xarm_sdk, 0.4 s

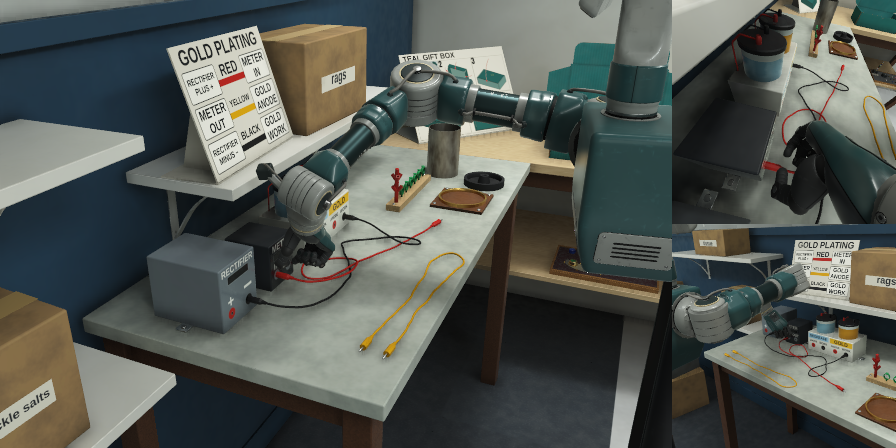R 598 -16 48, 45 7 -89, -29 -93 -21, 8, tips 18 31 106, 18 64 108, 6 43 74, -10 40 66, -22 40 59. Base. Camera 202 1002 614, 26 -88 -40, -96 -28 -1
arm.set_servo_cartesian([598.4, -15.6, 48.1, -166.5, -23.4, -22.5])
arm.set_gripper_position(69)
arm.move_thumb(17.6, 30.7, 105.8)
arm.move_index(17.9, 63.6, 107.8)
arm.move_middle(5.9, 43.2, 73.7)
arm.move_ring(-9.7, 40.1, 65.7)
arm.move_little(-21.8, 39.9, 58.8)
base.move(0.0, 0.0, 0.0)

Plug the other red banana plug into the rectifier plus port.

arm.set_servo_cartesian([551.0, -91.4, 66.2, -169.7, -22.1, -42.9])
arm.set_gripper_position(68)
arm.move_thumb(17.7, 30.4, 105.9)
arm.move_index(18.0, 63.2, 107.4)
arm.move_middle(5.8, 43.4, 73.5)
arm.move_ring(-9.8, 40.2, 65.7)
arm.move_little(-20.7, 39.7, 59.2)
base.move(-0.1, 0.0, 0.0)
